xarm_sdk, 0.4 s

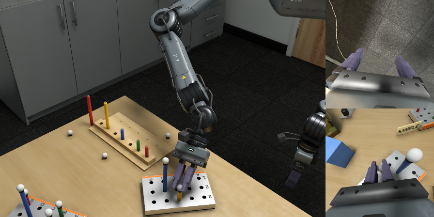R 625 -365 828, 72 -21 -66, -28 -96 0, 17. L 384 1 703, 8 -15 -99, -95 27 -12, 94. Base. Camera 1294 -296 1594, -79 -15 -59, -19 98 1
right.set_servo_cartesian([624.8, -365.3, 827.8, -179.8, -48.8, -16.6])
right.set_gripper_position(152)
left.set_servo_cartesian([384.4, 1.5, 702.8, -173.2, -6.8, -106.9])
left.set_gripper_position(850)
base.move(0.0, 0.0, 0.0)

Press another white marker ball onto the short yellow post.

right.set_servo_cartesian([619.7, -364.5, 815.2, -180.2, -48.2, -16.3])
right.set_gripper_position(0)
left.set_servo_cartesian([383.2, 2.2, 702.5, -173.3, -6.8, -106.9])
base.move(0.1, 0.0, 0.0)
